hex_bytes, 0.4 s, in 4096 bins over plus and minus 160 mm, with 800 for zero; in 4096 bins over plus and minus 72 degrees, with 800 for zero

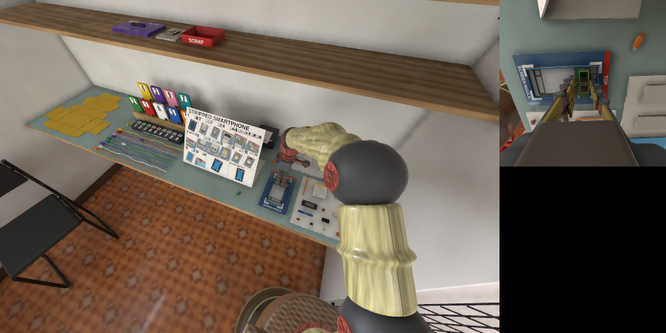R 160 759 505, -1 100 0, 38 0 92, 29. Camera 1610, 0 79 61, 100 0 0

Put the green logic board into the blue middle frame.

7F78078677F68047FFCE1
